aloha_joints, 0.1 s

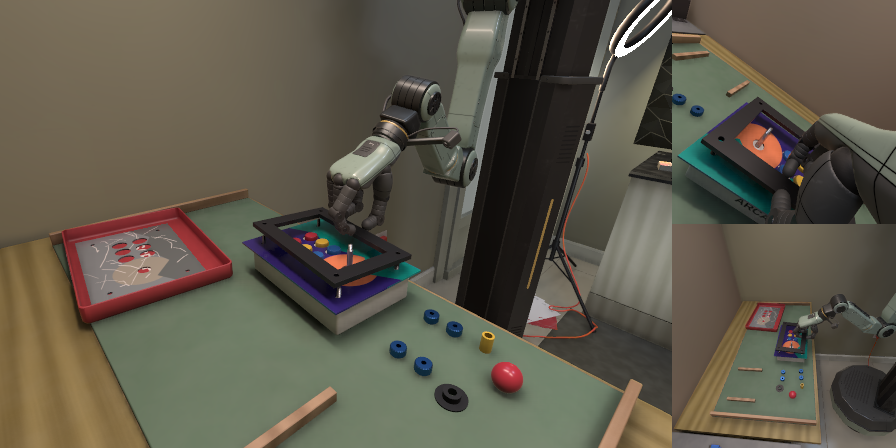R joints -39 5 124 -10 -85 13, 489 312 888, 11 7 -99, 91 40 13, 10, tips 23 35 129, 24 75 132, 8 54 76, -13 52 67. Torso joints 603. Base. Camera 687 861 1166, -26 -87 -41, -96 27 3
[-0.686, 0.082, 2.164, -0.175, -1.485, 0.220, 0.08, 0.023, 0.035, 0.129, 0.024, 0.075, 0.132, 0.008, 0.054, 0.076, -0.013, 0.052, 0.067, 0.603, 0.000, 0.000, 0.000]

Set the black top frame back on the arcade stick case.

[-0.669, 0.089, 2.160, -0.140, -1.495, 0.200, 0.00, 0.024, 0.045, 0.125, 0.026, 0.061, 0.124, 0.008, 0.054, 0.076, -0.013, 0.052, 0.067, 0.603, 0.000, 0.000, 0.000]
